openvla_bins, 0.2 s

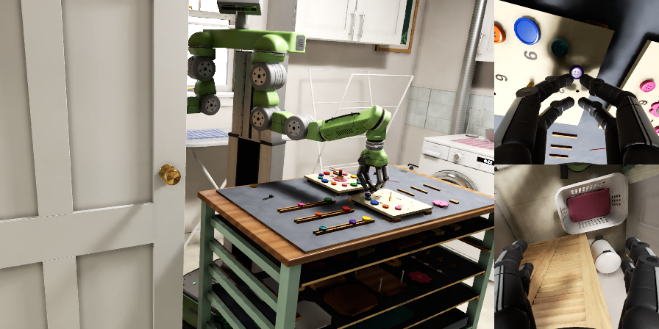R -598 -111 1785, -6 96 27, 34 28 -90, 126, tips 18 -74 147, 18 74 147, -18 74 147, -18 -74 147. L 446 81 1488, 4 93 37, -67 -24 70, 7, tips 18 11 146, 18 -12 146, -18 -10 147, -18 10 147. Base. Camera 522, 6 -96 -27

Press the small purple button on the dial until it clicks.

128 128 128 128 128 128 255 128 128 128 128 128 128 128 128 128 128 128 128 128 138 131 128 128 128 1 128 126 128 128 130 128 128 130 128 128 126 128 128 128 128
